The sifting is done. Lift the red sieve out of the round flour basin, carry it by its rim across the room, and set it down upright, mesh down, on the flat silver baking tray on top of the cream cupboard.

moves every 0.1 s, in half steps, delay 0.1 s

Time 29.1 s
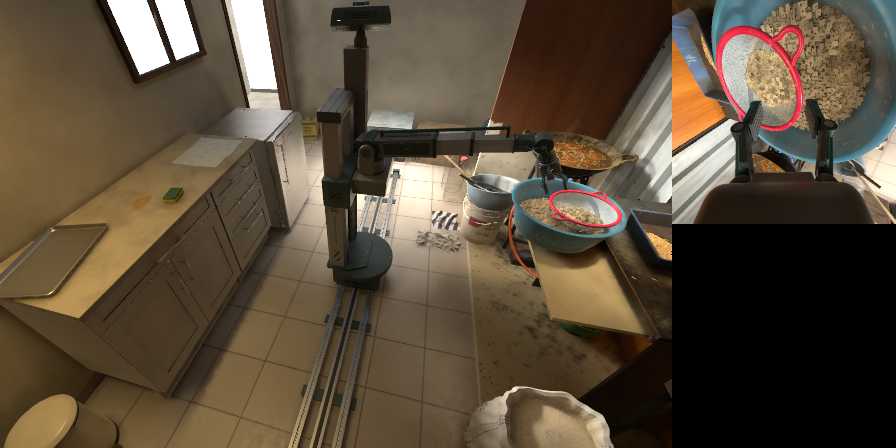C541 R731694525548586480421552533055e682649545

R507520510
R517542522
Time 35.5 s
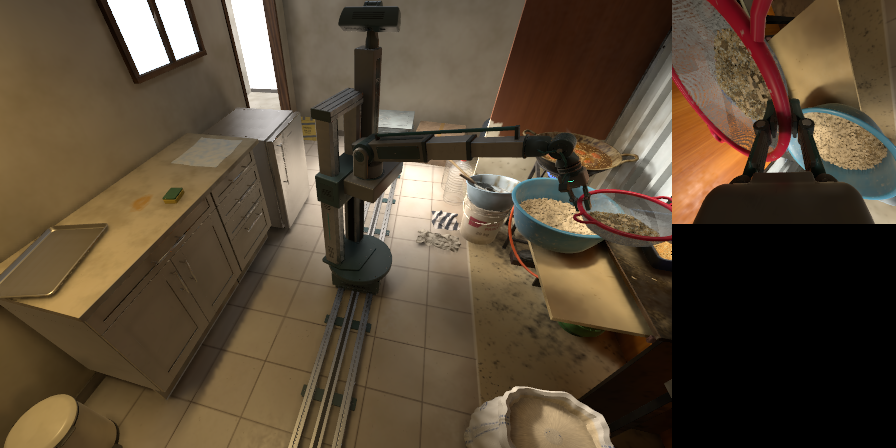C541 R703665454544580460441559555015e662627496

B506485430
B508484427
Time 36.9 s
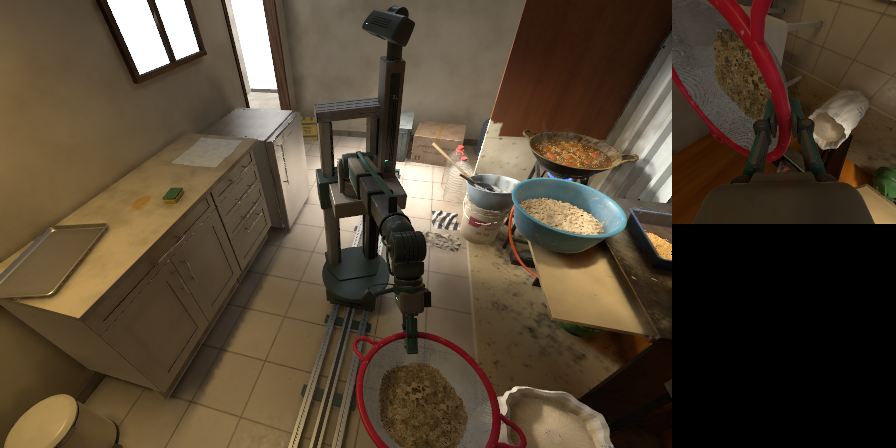C541 R529665336500580441500559580015e534627396

B531488407
B531490407
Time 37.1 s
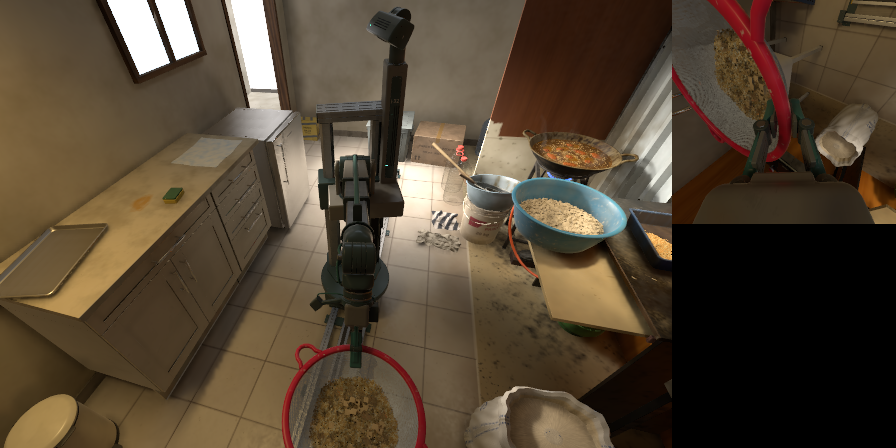C541 R498665330493580441510559580015e510627389

B531493408
B531495409
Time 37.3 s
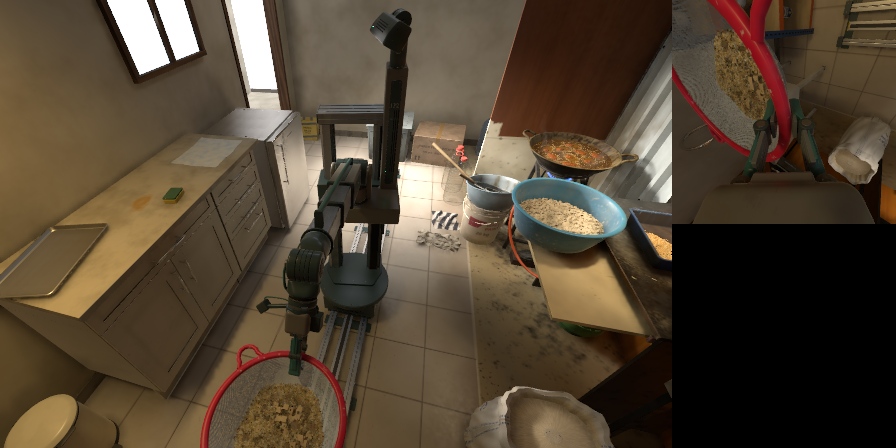C541 R465665328485581443521559578015e485627385

B531497410
B531499411
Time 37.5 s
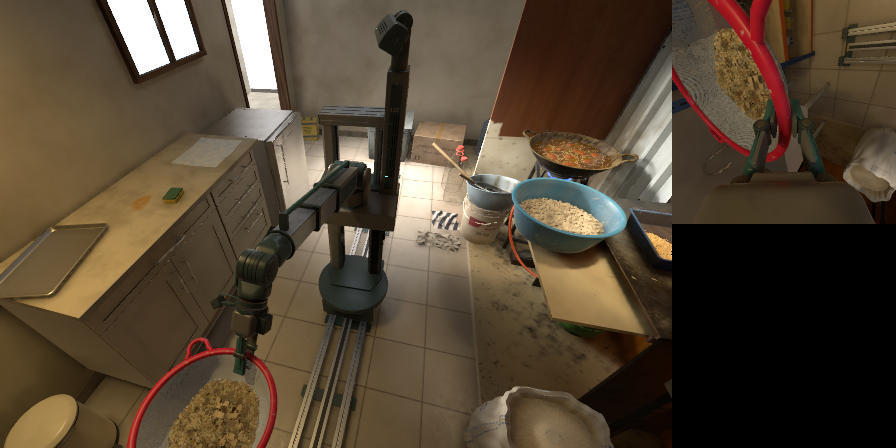C541 R435665330477580445531559574015e461627383

R502498501498500501500 B529501412
B527502414
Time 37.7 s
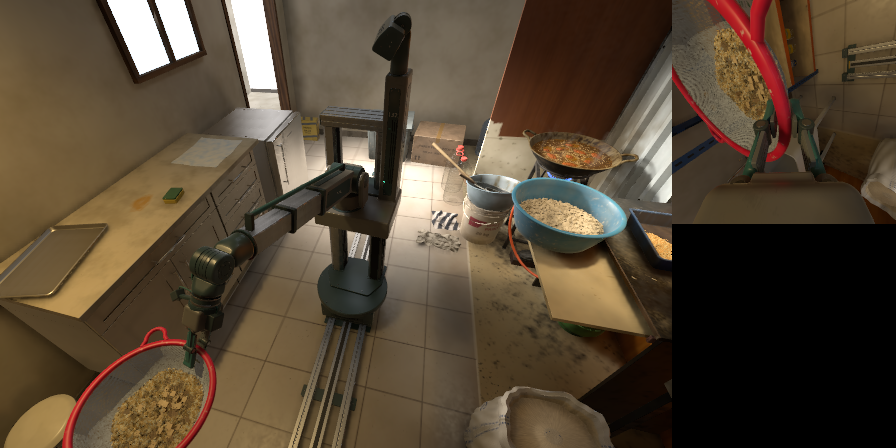C541 R406665335471580448540559570015e438627385

B526504415
B524506418
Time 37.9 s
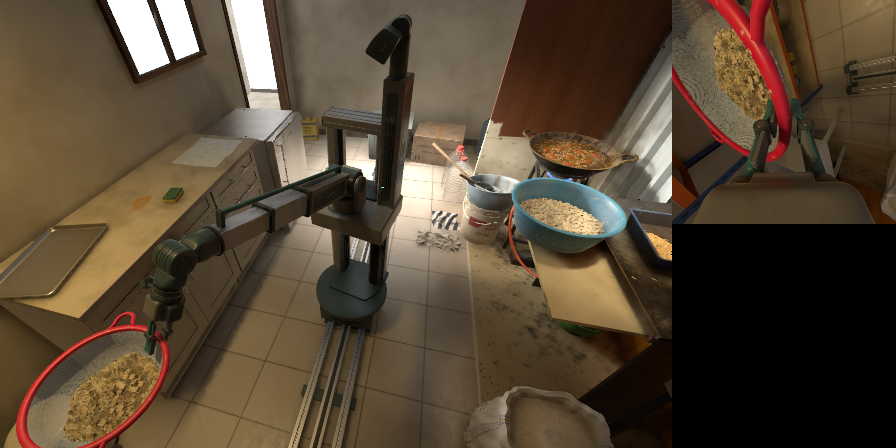C541 R380665344465581452549559564015e418627390

B522507420
B520507423
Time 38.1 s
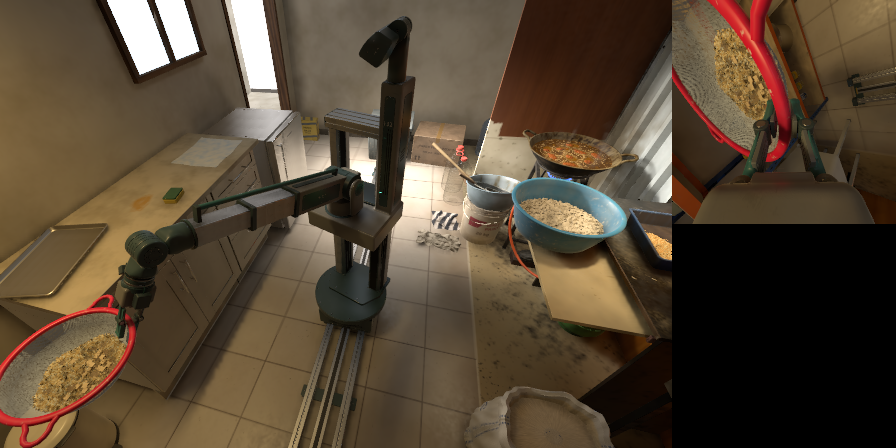C541 R357665355460581457556559558015e400627396

B519507426
B517508429
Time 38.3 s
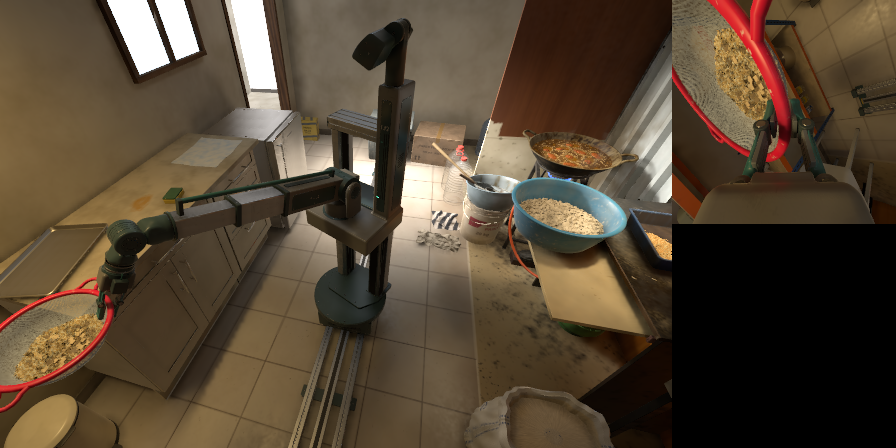C541 R337665369455581462562559552015e384627405

B514508432
B512508435
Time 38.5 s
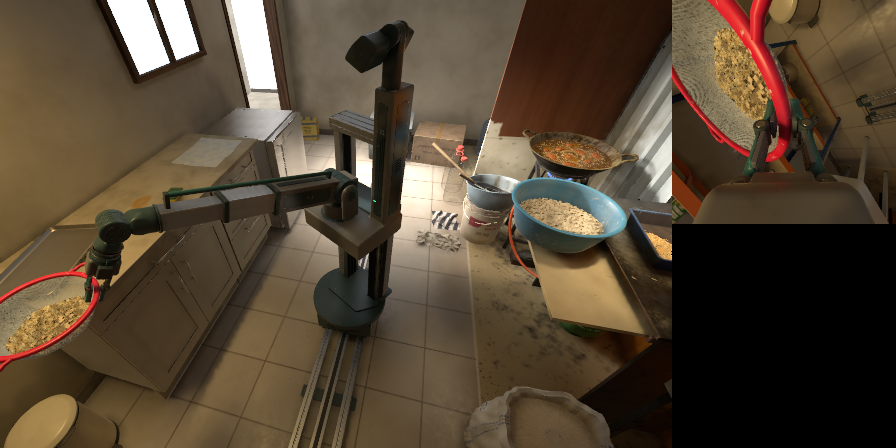C541 R321665383451581466567559545015e371627414

B511507439
B510507442
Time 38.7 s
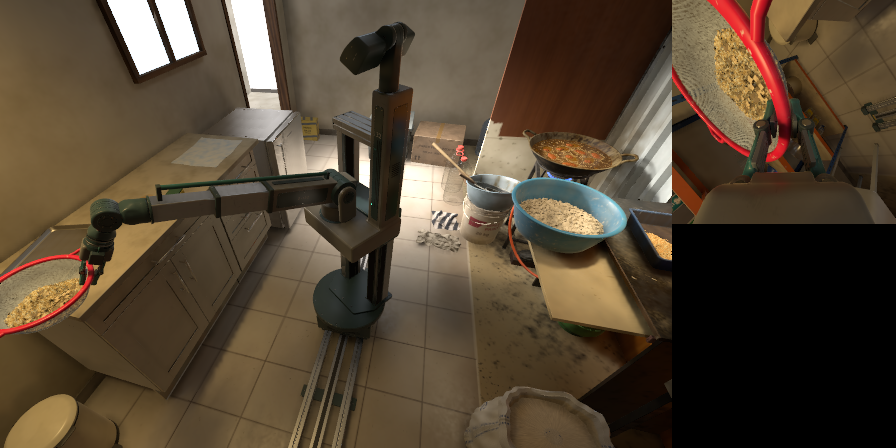C541 R309665397448581471571559539015e360627424

B508507446
B506506451
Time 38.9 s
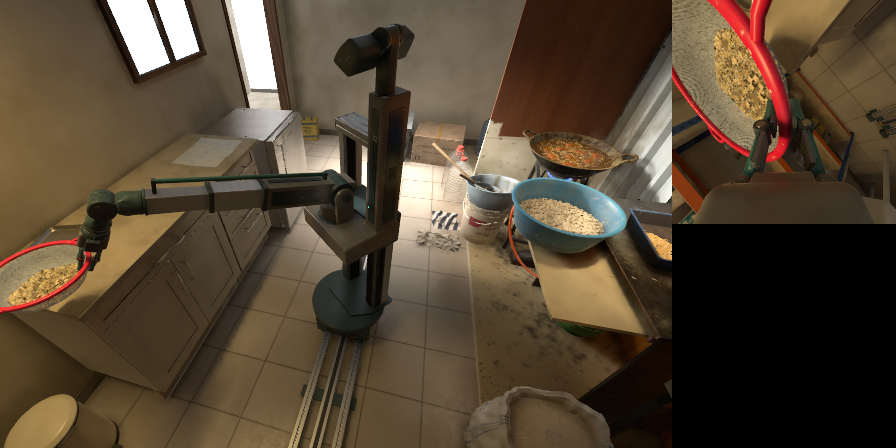C541 R298665411446581475574559533015e352627434

B505505455
B505504459
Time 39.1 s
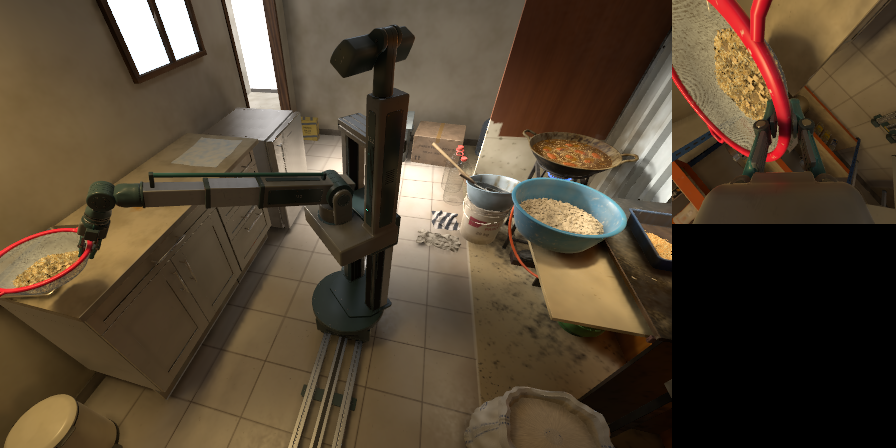C541 R291665424445581479576559528015e346627444

B504504463
B503504468
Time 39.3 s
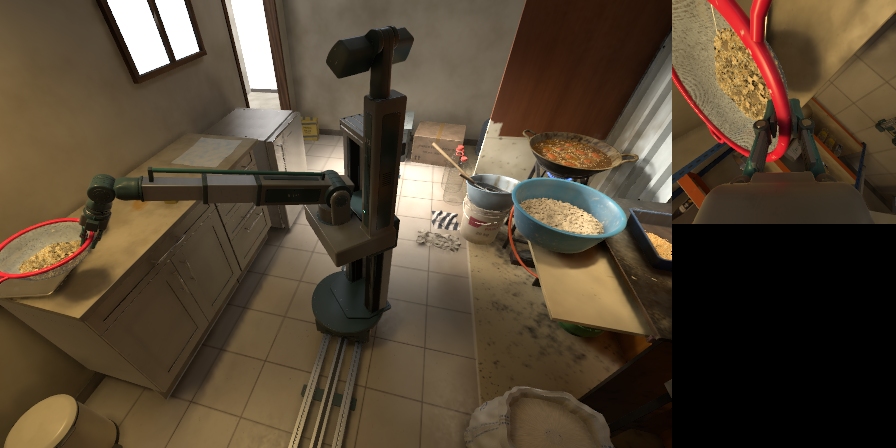C541 R286665435444581482577559524015e341627452

B502503472
B502502477
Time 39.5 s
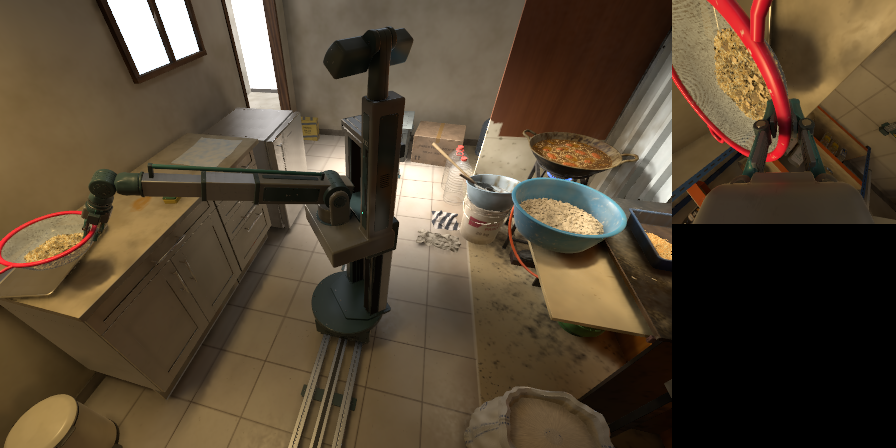C541 R282665444443581485578559520015e338627459

B501502482
B501502487
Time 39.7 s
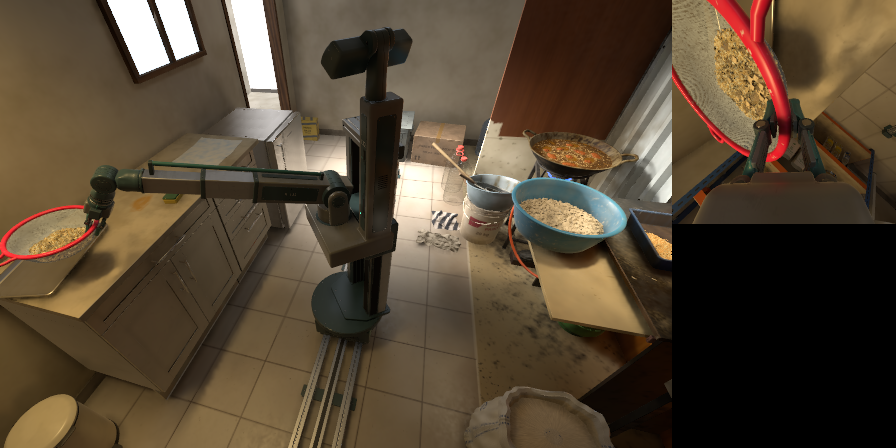C541 R280665450442581486579559518015e336627464

B501501491
hold
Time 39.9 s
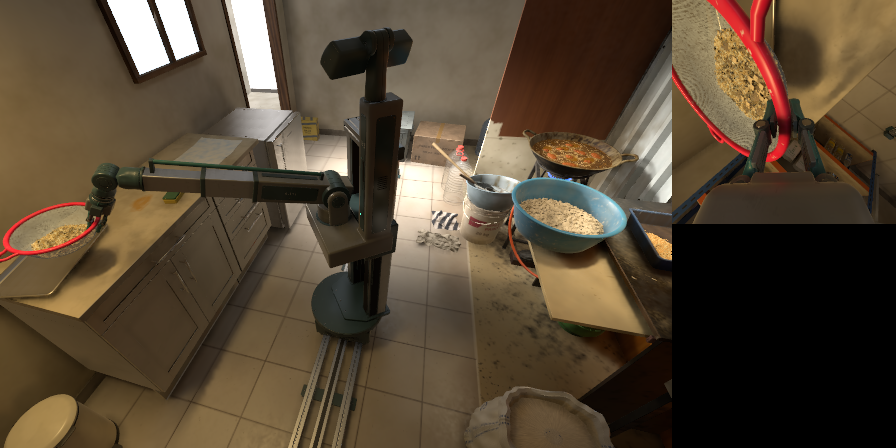C541 R279665454442581488579559516015e335627467

hold
hold
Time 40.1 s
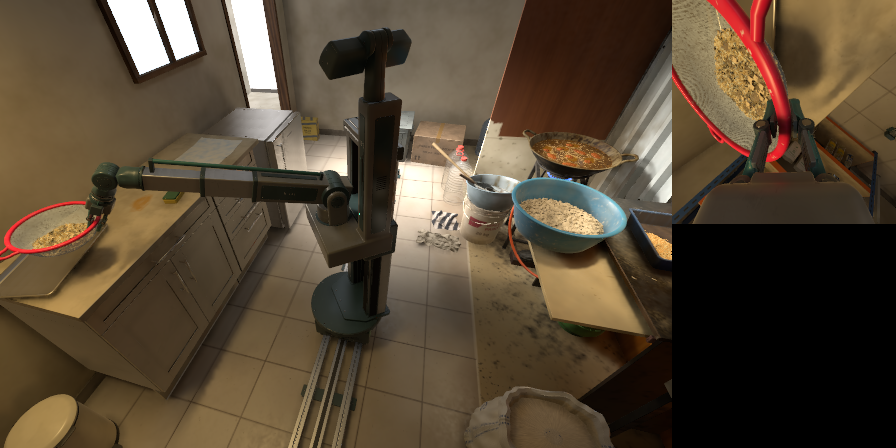C541 R278665455442581488579559516015e334627468

R500498500
hold
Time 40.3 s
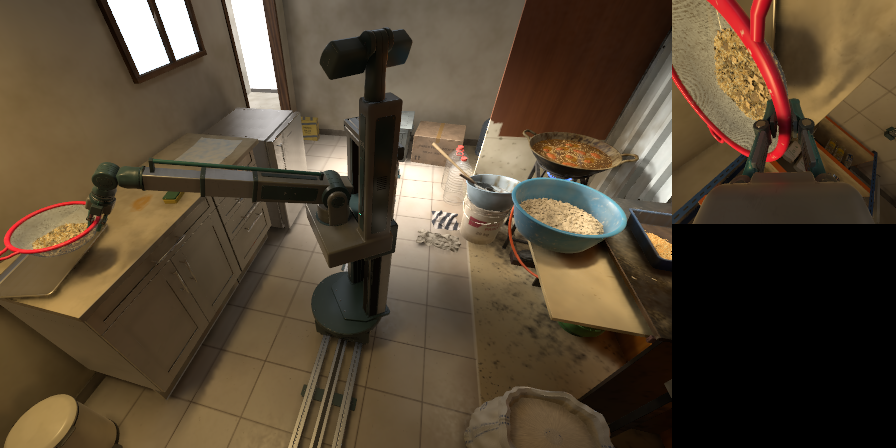C541 R278665455442581488579559516015e335627468

hold
R474504504500502500500
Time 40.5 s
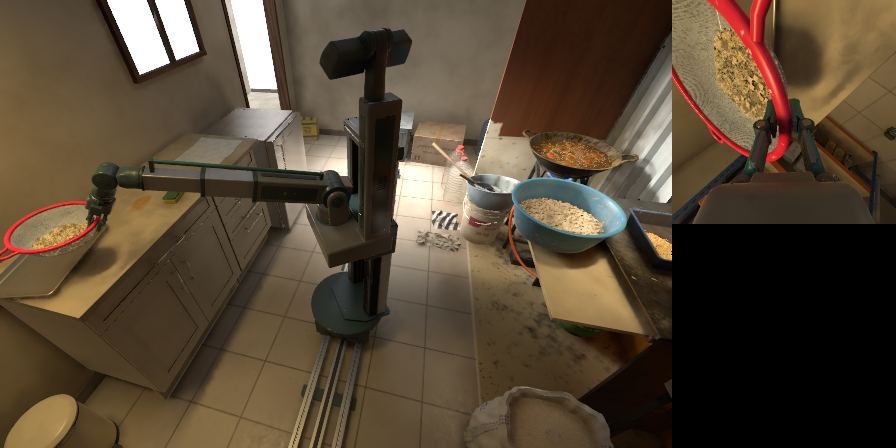C541 R278665455442581488579559516015e335627468

R444512508
R412520513501504498500
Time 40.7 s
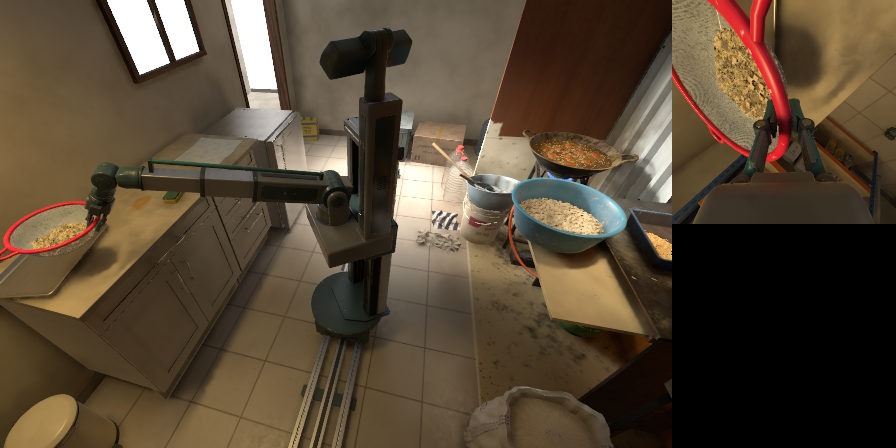C541 R277666455442581488579559516015e334627468

R394526517501504496500
R384526518501506496500
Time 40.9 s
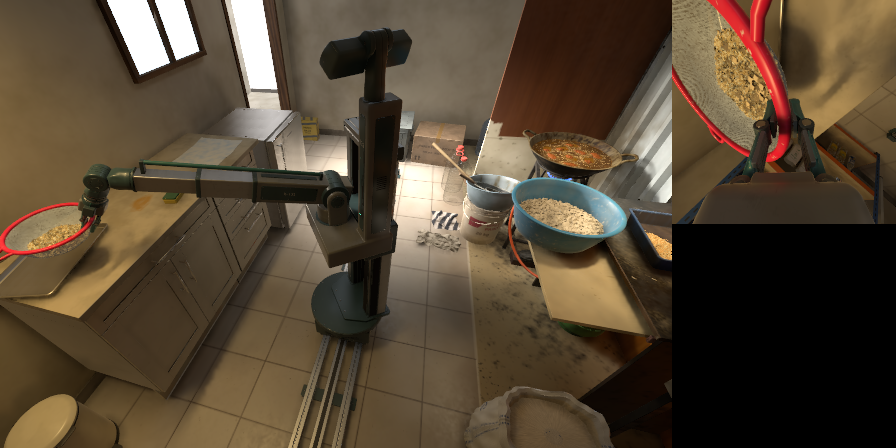C541 R269668456443582489580558515015e327628468

R380528517501506496500
R384532516501506496500
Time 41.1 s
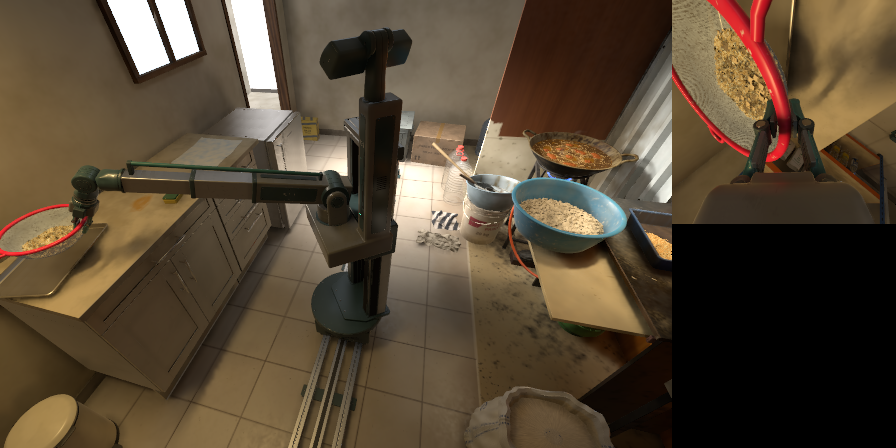C541 R258670458445583490582556514015e316629469

R394536517501506496500
R413544515
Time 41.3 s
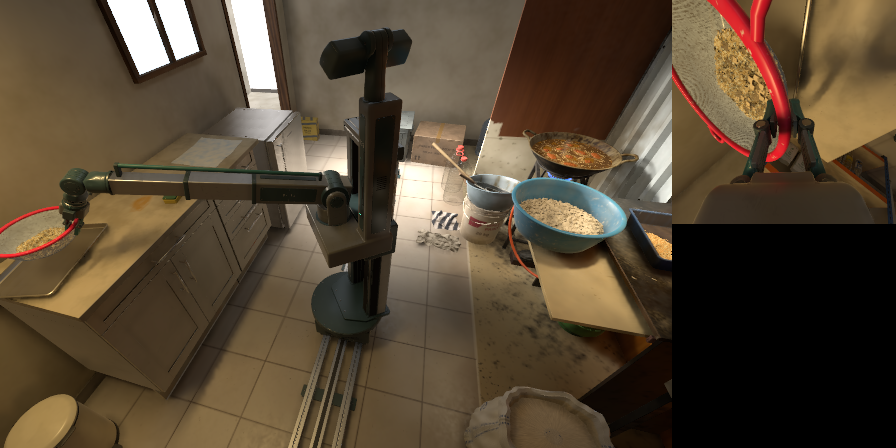C541 R248673459447584492583554513015e305630469

R431556512500502500500
R452562506
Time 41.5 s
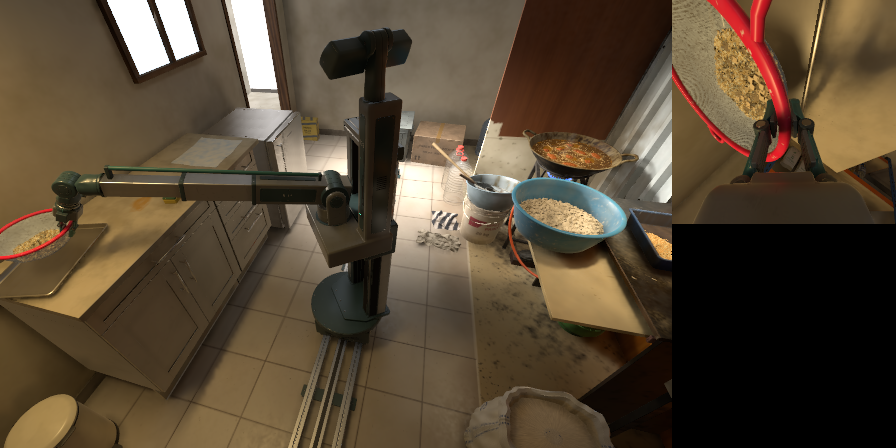C541 R240677461448585492584552512015e296633470

R470562505
R484556503
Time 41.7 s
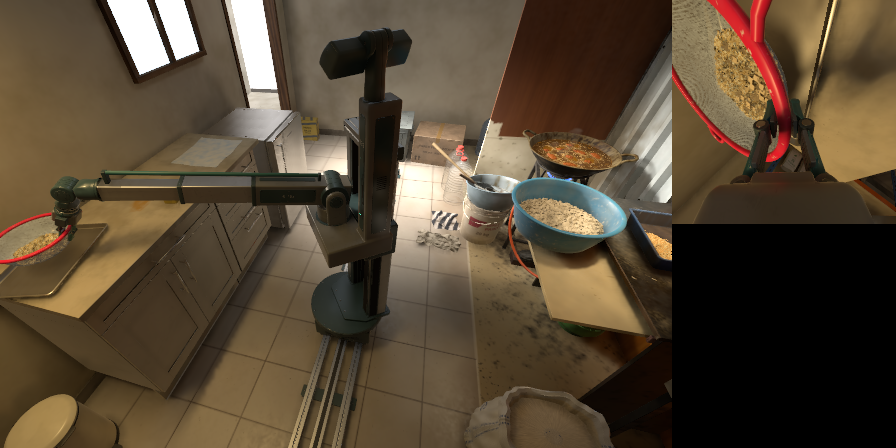C541 R236683461448585492585552512015e290638470

R492548502
R498540501
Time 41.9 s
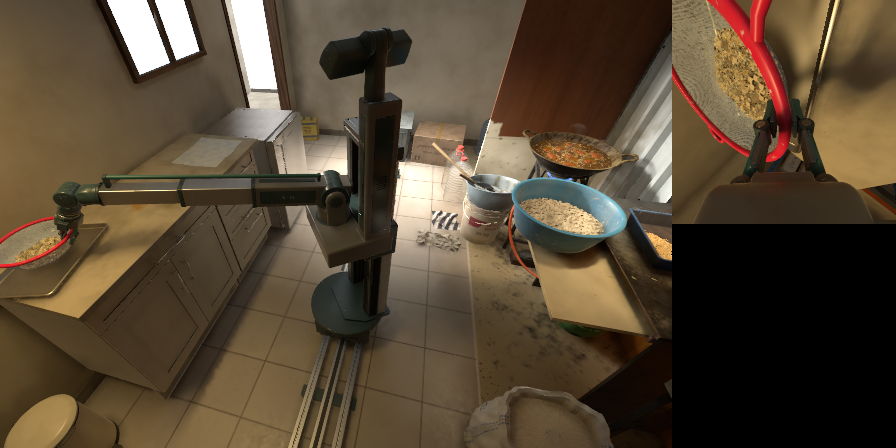C541 R235688461448585492584552512015e289642470

R500530500
R502516499
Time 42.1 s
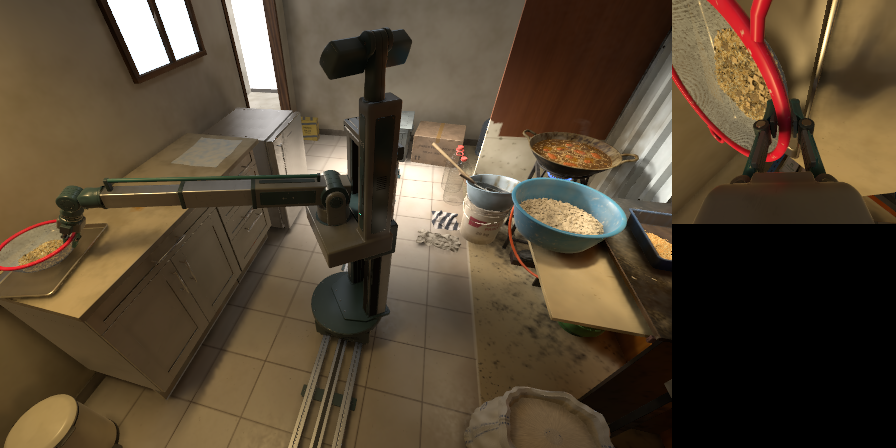C541 R235692461448585492584552512015e288646470

hold
hold
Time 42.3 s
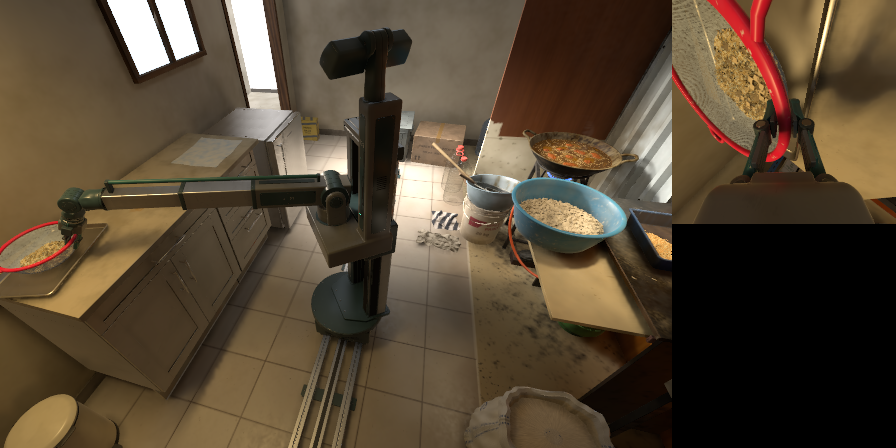C541 R235693461448585492584552512015e289648470

hold
R500500500502500499540
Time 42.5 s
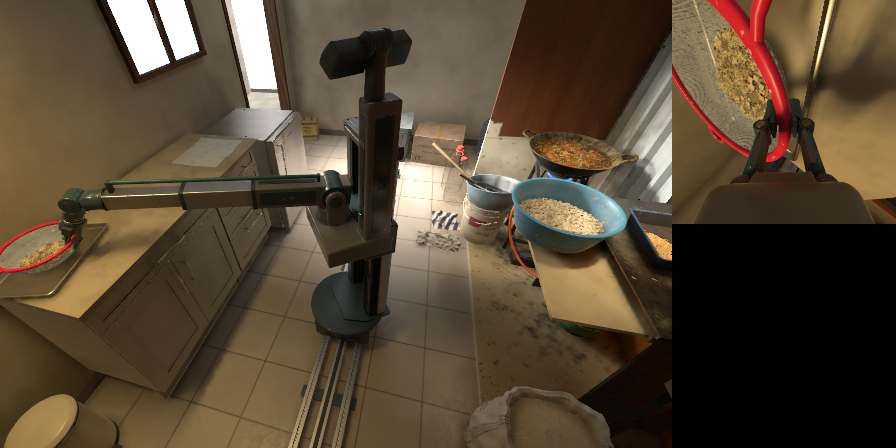C541 R235693461448585492584552512015e289648470

hold
hold
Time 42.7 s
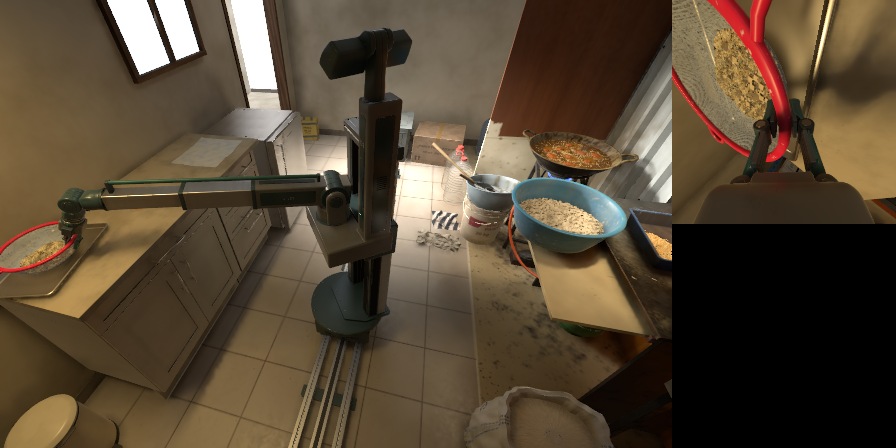C541 R235693461448585493585552512015e289648470

hold
hold
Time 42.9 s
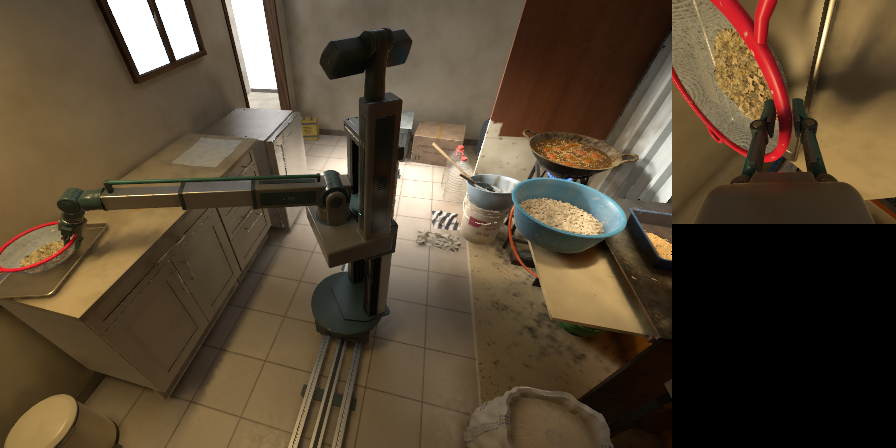C541 R235693461449585493585552512027e288648470

hold
hold
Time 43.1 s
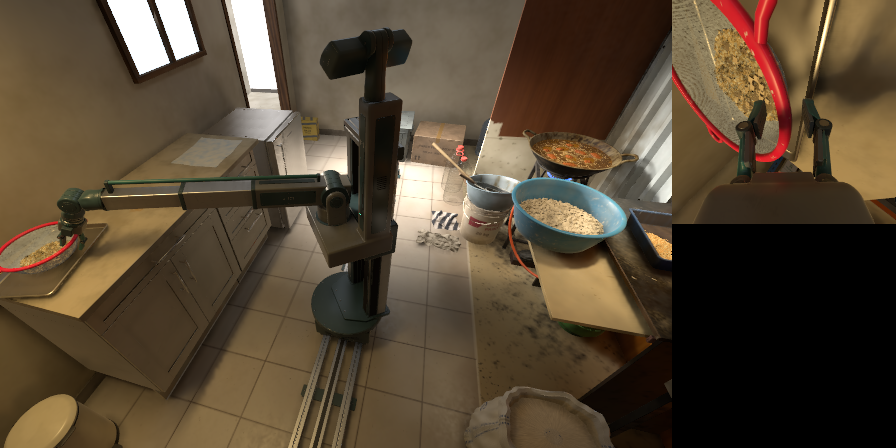C541 R235693461448585493584552512054e288648470

hold
R504492501500500500512
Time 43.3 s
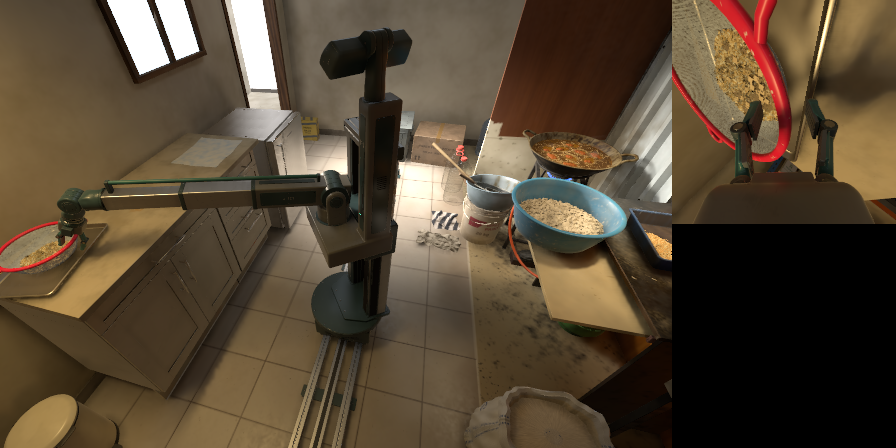C541 R235693461448585493584552512056e288648470

R515476502
R526454505500500500524
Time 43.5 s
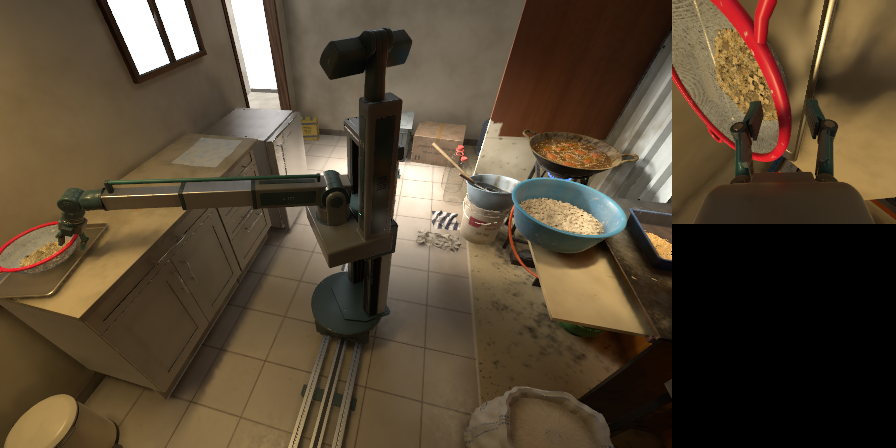C541 R235693461448585493584552512056e289648470

R537438506
R544424508498500501526
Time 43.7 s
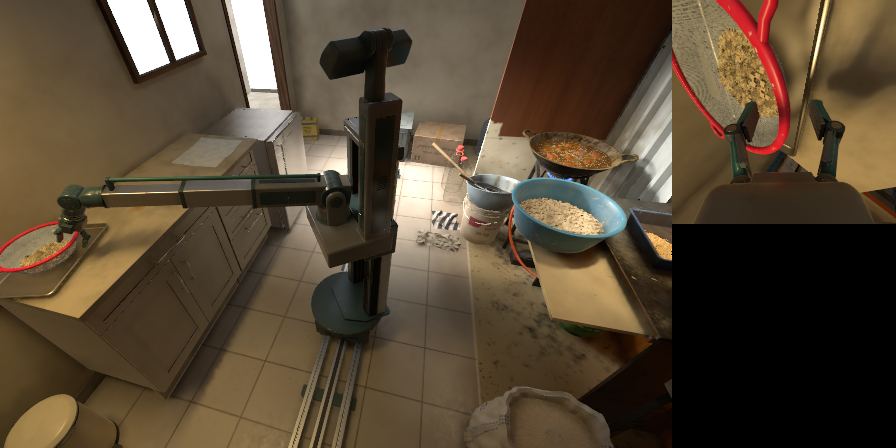C541 R238689462448585493584552512072e290645470

R550416508
R552412507499500498506
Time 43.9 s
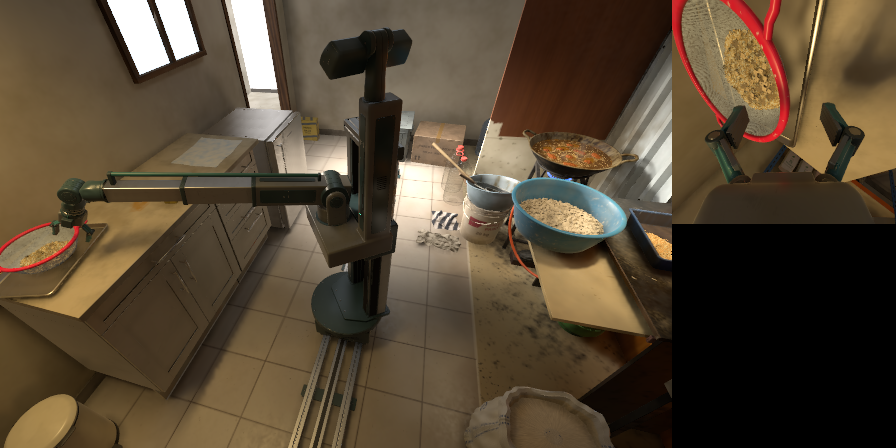C541 R242682462448585493584552512092e294640471

R552416507
R545426505
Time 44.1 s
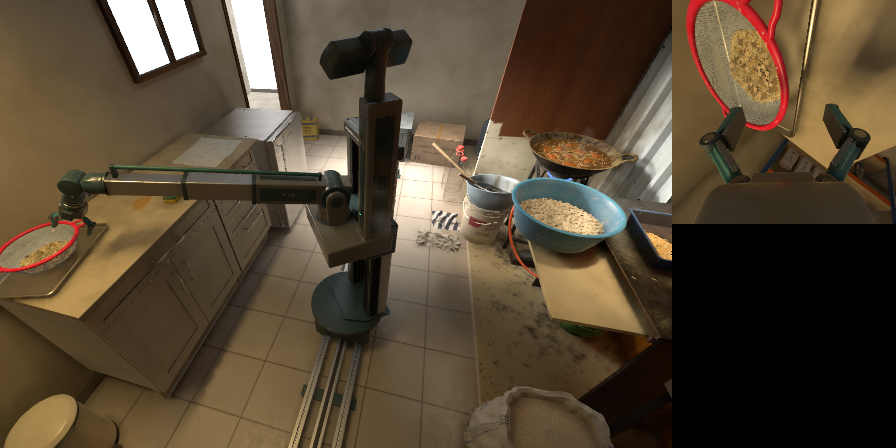C541 R246674463448585493585552512096e298633472

R537438506500500500500
R526454503
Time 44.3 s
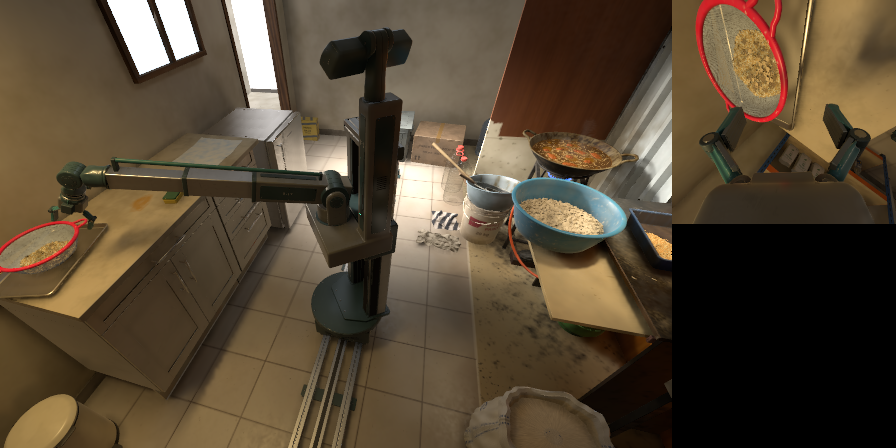C541 R250668463449586493585552512096e302627472

R515476502
hold
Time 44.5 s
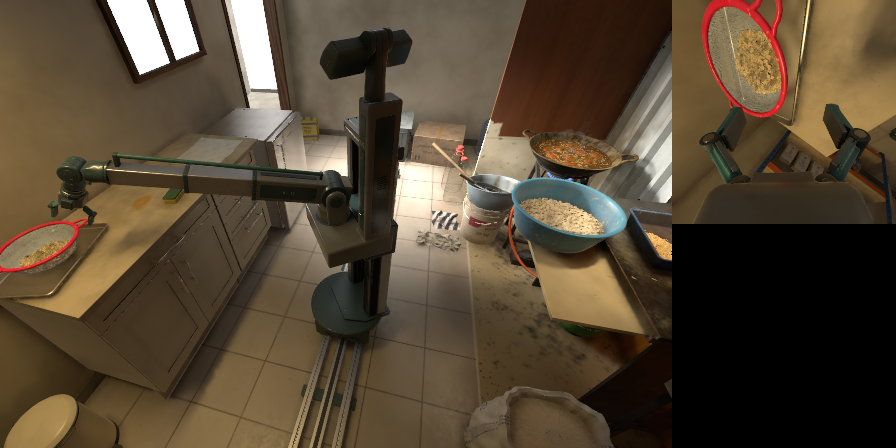C541 R252664464449585493585552512096e305623473

hold
R500500500
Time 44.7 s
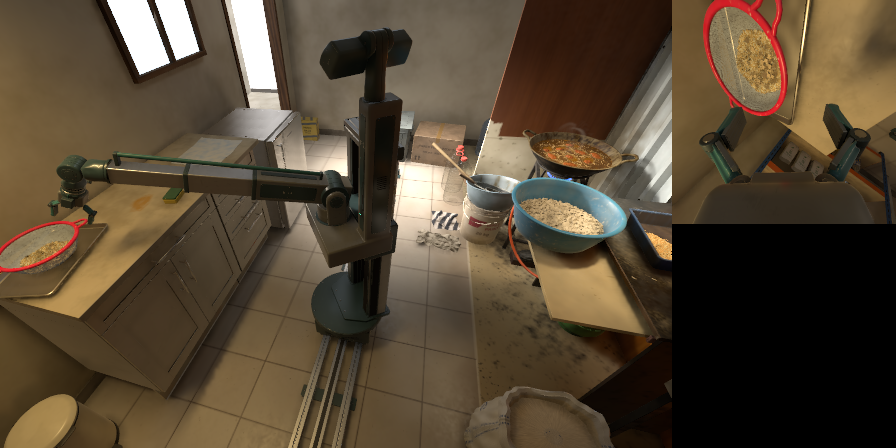C541 R253664464449585493585552512096e306622473

hold
hold
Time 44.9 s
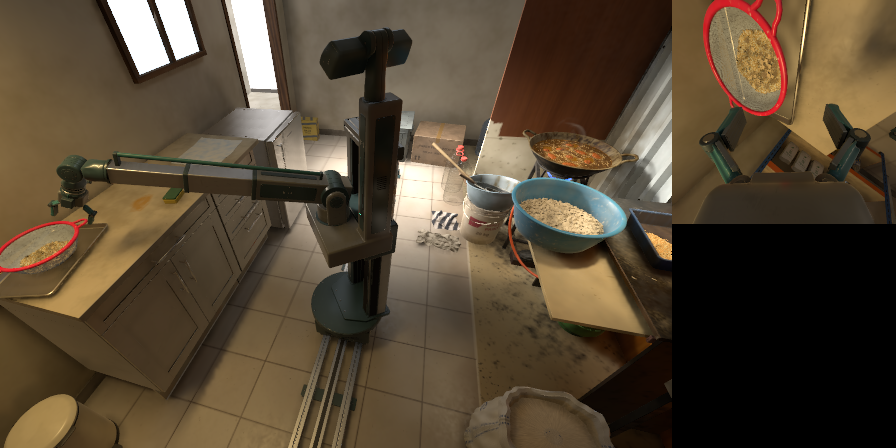C541 R253664464449585493585552512096e306622473

hold
hold
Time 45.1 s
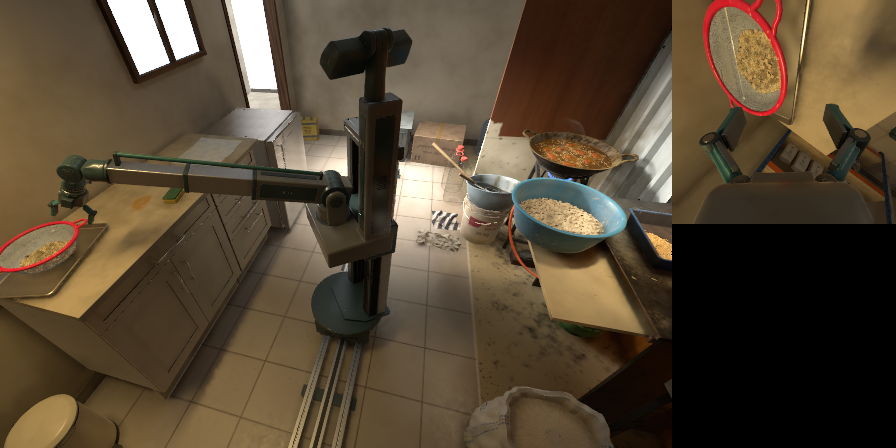C541 R253664464449585493585552512096e306622473

hold
hold
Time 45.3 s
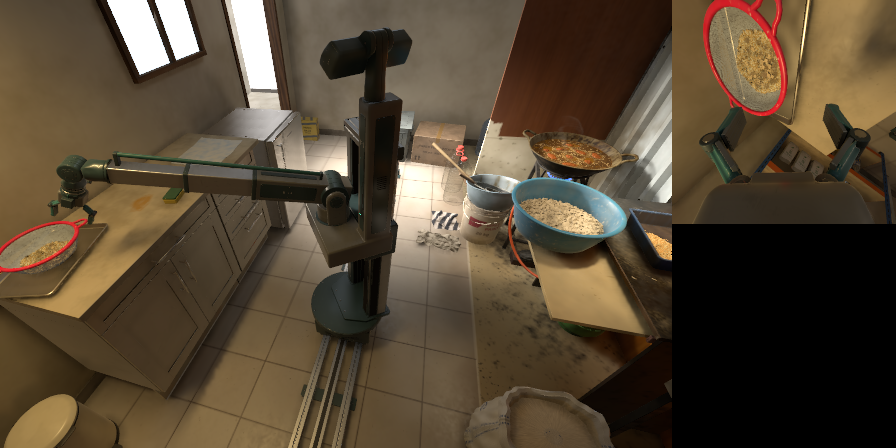C541 R253664464449585493585552512096e306622473

hold
hold
